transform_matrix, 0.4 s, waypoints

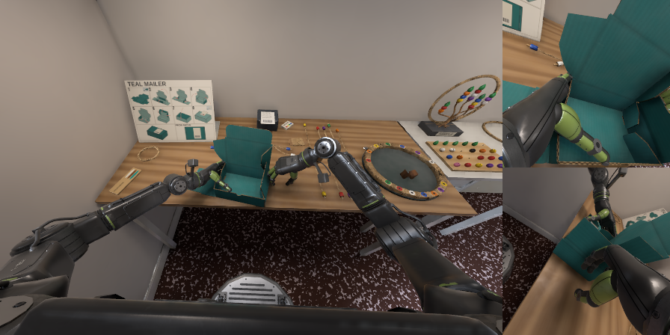R 486 -100 867, 2 9 -100, 6 99 9, 41, tips 15 19 124, 24 74 126, 6 75 126, -10 40 66, -22 39 59. L 517 101 850, 0 -88 -48, -99 -8 15, 96, tips 20 29 113, 17 -131 106, 3 -124 113, -12 -125 109, -28 -117 92. Base. Head 2 50. Camera 100 4 1417, 64 2 -77, 4 -100 0
right matrix: -0.998 0.064 0.016 0.486 0.066 0.994 0.085 -0.100 -0.010 0.086 -0.996 0.867; gripper: 0.041; thumb: 0.015 0.019 0.124; index: 0.024 0.074 0.126; middle: 0.006 0.075 0.126; ring: -0.010 0.040 0.066; little: -0.022 0.039 0.059
left matrix: 0.167 -0.986 0.004 0.517 -0.469 -0.083 -0.879 0.101 0.867 0.145 -0.476 0.850; gripper: 0.096; thumb: 0.020 0.029 0.113; index: 0.017 -0.131 0.106; middle: 0.003 -0.124 0.113; ring: -0.012 -0.125 0.109; little: -0.028 -0.117 0.092
base: 0.000 0.000 0.000
head: 0.036 0.874

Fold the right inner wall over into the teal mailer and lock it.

right matrix: -0.997 0.077 0.010 0.483 0.078 0.994 0.075 -0.121 -0.004 0.076 -0.997 0.867; gripper: 0.048; thumb: 0.015 0.018 0.124; index: 0.024 0.076 0.126; middle: 0.005 0.084 0.126; little: -0.021 0.039 0.059
left matrix: 0.134 -0.991 -0.009 0.513 -0.484 -0.058 -0.873 0.092 0.865 0.121 -0.487 0.847; thumb: 0.015 0.027 0.114; index: 0.022 -0.122 0.113; middle: 0.004 -0.124 0.113; ring: -0.012 -0.125 0.110
base: -0.001 0.000 0.000
